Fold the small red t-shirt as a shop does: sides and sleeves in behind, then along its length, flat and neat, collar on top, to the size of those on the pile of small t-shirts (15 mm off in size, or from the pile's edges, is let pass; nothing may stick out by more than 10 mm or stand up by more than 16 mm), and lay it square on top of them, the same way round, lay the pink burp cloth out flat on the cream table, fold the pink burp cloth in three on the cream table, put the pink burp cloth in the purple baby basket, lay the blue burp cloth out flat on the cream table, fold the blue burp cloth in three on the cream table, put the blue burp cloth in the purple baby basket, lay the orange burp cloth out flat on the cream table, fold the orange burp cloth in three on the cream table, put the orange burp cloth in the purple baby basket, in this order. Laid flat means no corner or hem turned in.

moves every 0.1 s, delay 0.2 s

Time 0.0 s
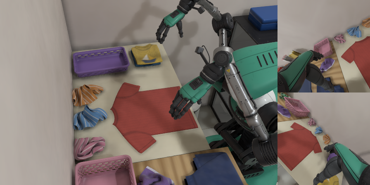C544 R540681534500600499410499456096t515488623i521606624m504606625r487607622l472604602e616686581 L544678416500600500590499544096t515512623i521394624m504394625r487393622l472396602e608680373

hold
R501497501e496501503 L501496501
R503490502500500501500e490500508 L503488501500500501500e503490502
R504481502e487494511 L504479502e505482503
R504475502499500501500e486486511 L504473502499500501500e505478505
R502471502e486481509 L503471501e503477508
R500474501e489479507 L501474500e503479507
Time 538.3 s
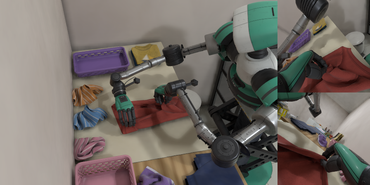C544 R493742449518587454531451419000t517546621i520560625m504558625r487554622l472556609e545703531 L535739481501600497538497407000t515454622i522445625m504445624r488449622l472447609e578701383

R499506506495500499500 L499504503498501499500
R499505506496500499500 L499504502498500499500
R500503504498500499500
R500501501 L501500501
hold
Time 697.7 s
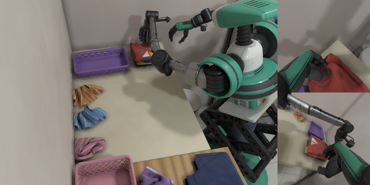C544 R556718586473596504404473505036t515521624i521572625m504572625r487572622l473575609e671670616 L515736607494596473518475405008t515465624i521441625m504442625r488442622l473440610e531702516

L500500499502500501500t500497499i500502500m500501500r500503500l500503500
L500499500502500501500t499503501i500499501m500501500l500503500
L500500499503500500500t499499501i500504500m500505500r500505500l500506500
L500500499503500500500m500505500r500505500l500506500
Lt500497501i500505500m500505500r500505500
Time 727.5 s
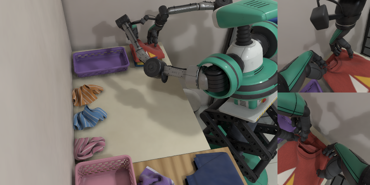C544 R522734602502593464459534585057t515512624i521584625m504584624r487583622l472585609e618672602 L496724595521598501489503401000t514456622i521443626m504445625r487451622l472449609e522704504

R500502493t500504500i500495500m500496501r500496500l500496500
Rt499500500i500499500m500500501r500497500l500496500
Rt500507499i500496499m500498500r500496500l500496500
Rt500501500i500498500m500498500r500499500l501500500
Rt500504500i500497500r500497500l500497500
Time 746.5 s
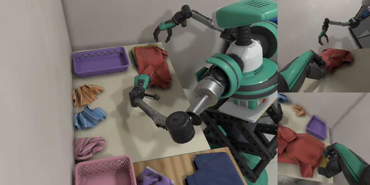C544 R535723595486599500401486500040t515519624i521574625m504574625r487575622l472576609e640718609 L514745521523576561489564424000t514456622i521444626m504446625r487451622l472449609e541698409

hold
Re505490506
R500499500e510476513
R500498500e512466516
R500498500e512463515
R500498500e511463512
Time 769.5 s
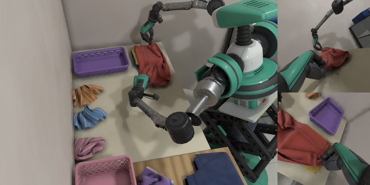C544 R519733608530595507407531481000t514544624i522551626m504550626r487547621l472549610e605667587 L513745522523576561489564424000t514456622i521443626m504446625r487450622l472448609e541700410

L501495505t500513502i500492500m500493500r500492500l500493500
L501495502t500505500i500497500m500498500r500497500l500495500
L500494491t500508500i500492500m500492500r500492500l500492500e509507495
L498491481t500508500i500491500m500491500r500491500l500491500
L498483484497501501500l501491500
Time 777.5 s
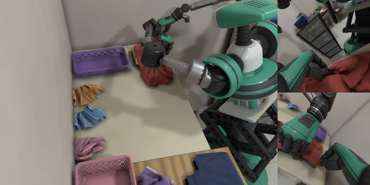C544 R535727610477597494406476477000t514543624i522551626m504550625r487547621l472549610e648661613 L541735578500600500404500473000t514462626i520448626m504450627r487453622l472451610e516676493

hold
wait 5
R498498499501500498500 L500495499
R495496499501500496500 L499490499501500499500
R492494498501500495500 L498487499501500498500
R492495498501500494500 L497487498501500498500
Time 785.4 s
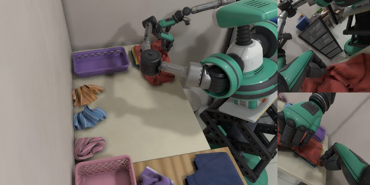C544 R535730611472596495406472480000t514543624i522551626m504550625r487547621l472549610e652670616 L542730577501600501404501473000t511461625i517450625m504448628r487453622l472451610e515685491

hold
hold
hold
hold
hold
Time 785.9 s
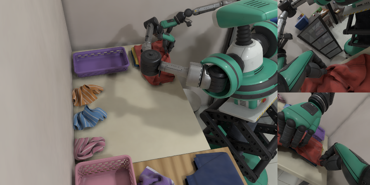C544 R536731611470595493407469481000t514543624i522551626m504550625r487547621l472549610e655672617 L543731577501600500404501473000t511461625i517450625m504448628r487453622l472451610e515686491

R500500500
hold
hold
R500499500501500500500
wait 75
R497499499500500496500 L497499499501500497500
R494498498501500492500 L494498499502500493500
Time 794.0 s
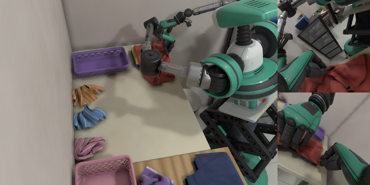C544 R536731611470595494407469480000t514543624i522551626m504550625r487547621l472549610e654671617 L543731577501600500404501473000t511461625i517450625m504448628r487453622l472451610e515686491

R491497498502500490500 L491499499502500491500
R491497498502500489500 L491500499503500490500
R490498498502500488500 L491499499503500488500
R489499497502499487500 L490500498503500487500e499510496
R488501497503499486500 L488501497504500487500
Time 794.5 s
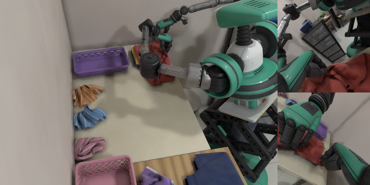C544 R534731611483599496404483480000t514543624i522551626m504550625r487547621l472549610e646666614 L541731577513599504405513473000t511461625i517450625m504448628r487453622l472451610e514689490

R487502497503500486500 L487502497504500487500
R486502497503500486500 L487503497504500486500
R486504497503500485500 L487503498504500486500
R486505497503500486500 L487504498503500486500e504521504
R487505497503500487500 L488505498503501487500e506523506
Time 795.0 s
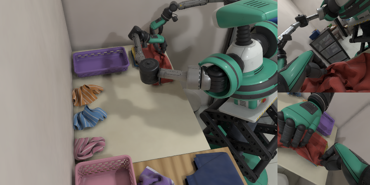C544 R528731610508600502403509479000t514543624i522551626m504550626r487547621l472549610e629664607 L535731576536593511411538475000t511461625i517450625m504448628r487453622l472451610e514696488

R488507497503500487500 L488507497503500489500e506521506
R488506497503500488500 L489507498503500490500
R490507497502500490500 L490508497502500491500
R492508499502500491500 L491508498502500492500
R496506500 L494504499
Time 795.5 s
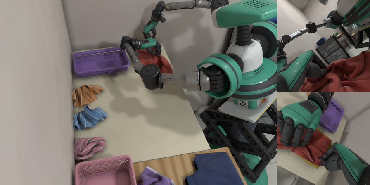C544 R522733609532594507408533481000t514544624i522551626m504550626r487547621l472549610e610670594 L529734575556581517422559478000t511461625i517450625m504448628r487453622l472451610e517706491

R499502499501500498500
L501499500
R500499500
hold
hold
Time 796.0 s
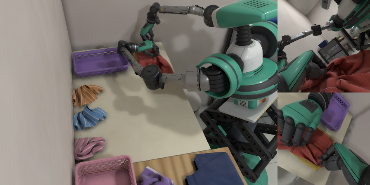C544 R520735608540591508411541481000t514544624i522551626m504550626r487547621l472549610e601678586 L527736574562576518426564479000t511461625i517450625m504448628r487453622l472451610e518708493

hold
hold
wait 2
R500499500500500502500e506499509
R500498500499500504500t503519492i498488495m500494497r500501500l500501500e511496515
R500498501499500505500t502505497i499501499m500502498r500507500l499506500
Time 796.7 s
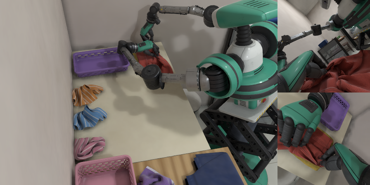C544 R520735608540591508411541481000t514544624i522551626m504550626r487547621l472549610e601678585 L527736574562577518426564479000t511461625i517450625m504448628r487453622l472451610e518708493

R500498501499500505500t501499500m500502500r500506500l500505500
R500497500499500505500t501492501i499504499m500508500r501507500l500509500
R500497501499500505500t502496500i500505499m500503500r500503500l501504500
R500497507499500507500t503492500i500510498m500508500r500507500l501506500
R499497513498500509500t501498500i500506500m500501500r500503500l500502500
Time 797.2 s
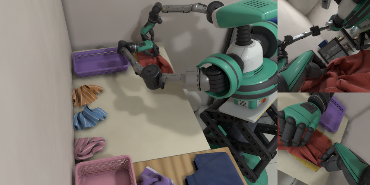C544 R520735608533594507408533481000t513540624i521552626m504554626r487553621l472555610e607675592 L527736574562577518426564479000t511461625i517450625m504448628r487453622l472451610e518708493

R499495513498500509500t500494500i500507501m500506500r500507500l500506500
R500493510498500509500t499495500i500505501m500505500r500507500l500507500
R501488505499500508500 L499500499499500503500t506479492i503510496m501508495r500497500l500498500
R503484502499500507500 L498499499498500507500t505488496i503505498m501504496r500496500l500497500
R503479500499500507500t500499500m500501500 L498499499498500509500t504501499i502492501m500495498r501495498l499491500
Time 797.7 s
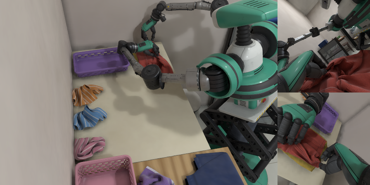C544 R519733613518598504404519479015t515532624i521562625m504562625r487562621l473563610e614674599 L527736574562577518426564479000t511461625i517450625m504448628r487453622l472451610e518708493

R504476501499500506500 L498499499497500510500t503497499i500498500m500500498r500496500l500496500
R505475501498500506500 L498499499497500509500t503503499i500493499m500495498r500492500l501493500
R507478501498500507500 L498499499498500509500t502502499i501497499m500498499r500495501l501498500
R509481499499500507500 L498500499498500509500t501509499i500491498m500492499r500492500l501494499
R511483497499500507500 L498499499498500509500t500504500i500497500m500497500r500497500l500497500
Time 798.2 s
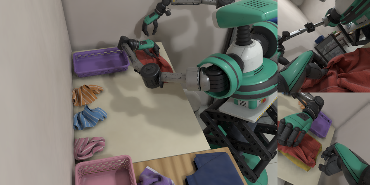C544 R520723614506600502402507479020t515529624i521564625m504564625r487565621l473566610e622669604 L526736574550586514418551476001t515461624i521445626m504445625r488446622l472443610e517705491

R513485496498500506500 L498497499497500509500t499508501i500494501m500493501r500492500l500493500
R516487495498500506500 L497495500497500510500l500494500
R518489493499500506500 L496493499497500510500t499509500i500492500m500492500r500491500l500492500
R519491492499500505500 L496490498498499510500t500502500i500498500m500499500r500498500l500497500
R518492491499500504500 L495485497498497508500t500505500i500495500m500496500r500496500l500495500e495485492
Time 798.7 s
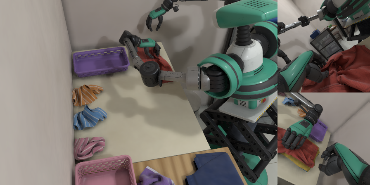C544 R526714612494600499402494479020t515529624i521564625m504564625r487565621l473566610e635664610 L524736573534593510410536474018t515470624i521436625m504436625r488436622l473435609e515701490

R518493492499500504500 L494480495499494504500t500502500i500498500m500498500r500498500e495486488
R518495492499500504500 L493474491500491501500m500497500e493488483
R517495492499500504500 L493468488500489500500m500499500
R511499495499500502500 L491471485500488500500
L490477482500488500500
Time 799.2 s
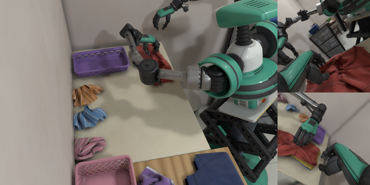C544 R535711608485599498403485480020t515529624i521564625m504564625r487565621l473566610e649661613 L520727571523597509409525466029t515475624i521431625m504431625r488430622l472428609e513694485

R500500499 L488484480500488499500
L487487478501487498500
L487489475501487499500
L487490473501488499500
L487493473500489499500e503495465
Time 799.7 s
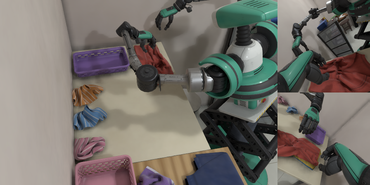C544 R538710607483599497404483480020t515529624i521564625m504564625r487565621l473566610e653662614 L514716562521597514420525446030t515475624i521431625m504431625r488430622l472428609e511691469

L487495473500489499500
L488495474500490499500
L488496474501491499500
L488498474501492499500
L489499476500492499500
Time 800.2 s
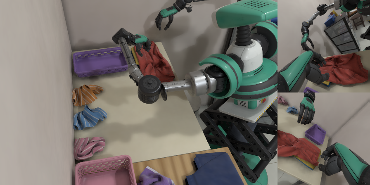C544 R538710607483599497404483480020t515529624i521564625m504564625r487565621l473566610e653662614 L508712548518596519433527431030t515475624i521431625m504431625r488430622l472428609e513690450

L494499485
hold
hold
hold
Ri500501500
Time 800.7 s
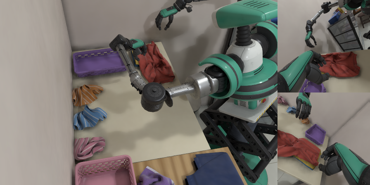C544 R538710607483599497404483480020t515529624i521564625m504564625r487565621l473566610e653662614 L503711538517596522441528424030t515475624i521431625m504431625r488430622l472428609e516690440

Rt515506500i501513501m500505502r500501501
Rt538522492i502537498m499528505r499513503l498505500
Rt549541477i504560486m500559497r498534502l494518499
Rt535553462i505559475m500571482r496561488l489541489
Rt504555456i503538476m501558473r496564473l489546480
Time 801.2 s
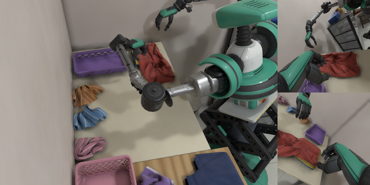C544 R538710607483599497404483480026t532536624i522580627m504573628r487569623l472568610e653662614 L503712538517596522441528424030t515475624i521431625m504431625r488430622l472428609e516690440

Rt491536470i502519484l493532481
Rt492516486i501508492m501512488r499518485l499516486
Rt493505497r500505495
R501501500t495502501l500504496
R502506500500500501500t496501501
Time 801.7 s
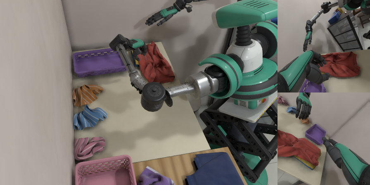C544 R538710607483599497404483480030t560602575i527642598m504652604r482643599l460619589e653662614 L503712538517596522441528425030t515475624i521431625m504431625r488430622l472428609e516690441

R504511499500500503500t498501500
R504513498499500504500
R504513499499500503500
R504515498499500503500t501500500
R504517498499500504500
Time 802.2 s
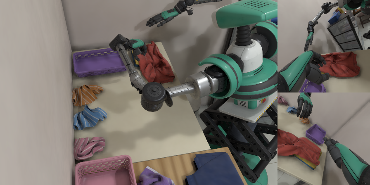C544 R539714606480598496404479480029t556604575i527643597m505653602r482645597l460623585e655664615 L503712539517596522441528425030t515475624i521431625m504431625r488430622l472428609e516690441

R504518498500500504500t499500500
R504518498500500504500t497501500
R503519498499500505500
R503521498499500505500t499501500
R503522498499501505500t501500500
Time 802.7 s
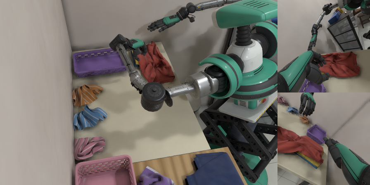C544 R540723605473596495406473480029t556604574i527643597m505653602r482645597l460623585e658668616 L503712539517596522441528425030t515475624i521431625m504431625r488430622l472428609e516690441

R502521498499501505500
R502522498499500505500t499500500
R502522498499500505500t499500500
R501522498499500504500t501500500
R500521498500500503500
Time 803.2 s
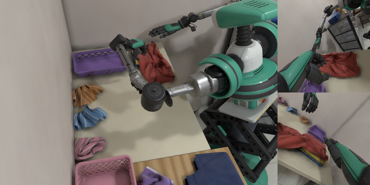C544 R541735604464593493409464481029t555604574i527643597m505653602r482645597l460623585e661675618 L503711538517596522441528425030t515475624i521431625m504431625r488430622l472428609e516690441

R499520498
R497518498
R494515497
R491513496
R490512496
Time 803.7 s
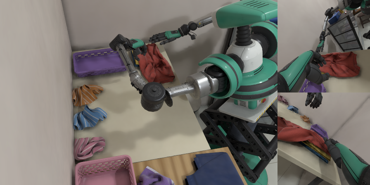C544 R541745603460591492411459481029t556604574i527643597m505653602r482645597l460623585e660682619 L503711538517596522441528425030t515475624i521431625m504431625r488430622l472428609e516690441

R491512495
R492511496
R494510498
R496507498
hold
